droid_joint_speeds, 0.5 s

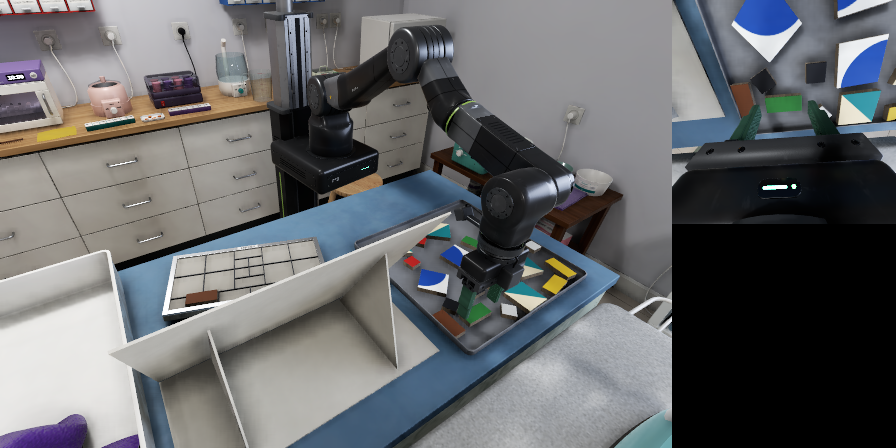R joints 12 72 31 0 77 -3, 765 -220 41, 0 0 -100, 16 99 0, 67. Torso joints 495. Base. Camera 944 -712 541, -62 52 -58, 64 77 1

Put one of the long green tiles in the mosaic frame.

[0.00, 0.05, 0.00, 0.00, -0.04, 0.02, 0.39, 0.000, 0.000, 0.000, 0.000]
